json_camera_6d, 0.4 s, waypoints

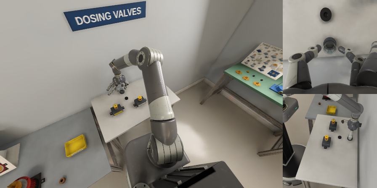R -198 -51 1010, 0 61 79, -92 31 -24, 54, tips 0 -40 176, 30 124 157, 0 37 178, -30 124 157. Camera 816, 0 -62 -79
{"arm": {"position": [-0.198, -0.051, 1.010], "rotation": [0.391, 0.728, -0.564, -0.921, 0.308, -0.240], "gripper": 0.054, "thumb": [0.000, -0.040, 0.176], "index": [0.030, 0.124, 0.157], "middle": [0.000, 0.037, 0.178], "ring": [-0.030, 0.124, 0.157]}}

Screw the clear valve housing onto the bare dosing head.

{"arm": {"position": [-0.198, -0.051, 1.010], "rotation": [0.391, 0.728, -0.564, -0.921, 0.308, -0.240], "gripper": 0.038, "thumb": [0.000, -0.031, 0.176], "index": [0.030, 0.124, 0.157], "middle": [0.000, 0.029, 0.178], "ring": [-0.030, 0.124, 0.157]}}
